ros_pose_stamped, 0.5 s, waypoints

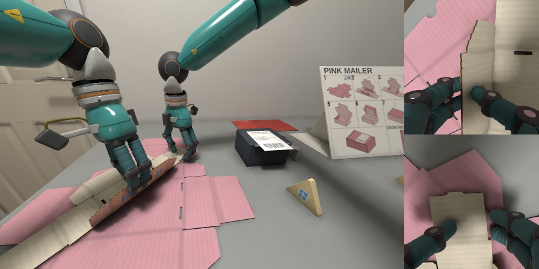R 478 -271 821, 2 0 -100, -98 -18 -2, 37, tips 0 -26 144, 12 28 147, -12 30 147. L 402 -111 857, -23 -4 -97, 96 17 -24, 0, tips 0 7 144, 12 -10 147, -12 -9 146. Base. Head -45 25. Camera 172 -65 1049, 64 -64 -42, -71 -71 0
right_pose: {position: {x: 0.4778, y: -0.2709, z: 0.8215}, orientation: {x: -0.767, y: 0.642, z: -0.006, w: 0.006}}
right_gripper: {position: 0.0375}
right_thumb: {thumb_x: 0.0000, thumb_y: -0.0257, thumb_z: 0.1443}
right_index: {index_x: 0.0115, index_y: 0.0281, index_z: 0.1466}
right_middle: {middle_x: -0.0115, middle_y: 0.0296, middle_z: 0.1472}
left_pose: {position: {x: 0.4018, y: -0.1115, z: 0.8575}, orientation: {x: -0.639, y: -0.760, z: 0.091, w: 0.077}}
left_gripper: {position: 0.0000}
left_thumb: {thumb_x: 0.0000, thumb_y: 0.0074, thumb_z: 0.1440}
left_index: {index_x: 0.0115, index_y: -0.0096, index_z: 0.1466}
left_middle: {middle_x: -0.0115, middle_y: -0.0087, middle_z: 0.1464}
base: {forward: 0.0000, left: 0.0000, turn_left: 0.000}
head: {pan: -0.785, tilt: 0.437}

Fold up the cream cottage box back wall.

right_gripper: {position: 0.0455}
right_thumb: {thumb_x: 0.0000, thumb_y: -0.0347, thumb_z: 0.1465}
right_index: {index_x: 0.0115, index_y: 0.0281, index_z: 0.1464}
right_middle: {middle_x: -0.0115, middle_y: 0.0278, middle_z: 0.1470}
left_pose: {position: {x: 0.4021, y: -0.1112, z: 0.8574}, orientation: {x: -0.639, y: -0.760, z: 0.092, w: 0.078}}
left_thumb: {thumb_x: 0.0000, thumb_y: -0.0095, thumb_z: 0.1350}
left_index: {index_x: 0.0115, index_y: 0.0085, index_z: 0.1376}
left_middle: {middle_x: -0.0115, middle_y: 0.0082, middle_z: 0.1375}
base: {forward: 0.0000, left: -0.0001, turn_left: 0.000}
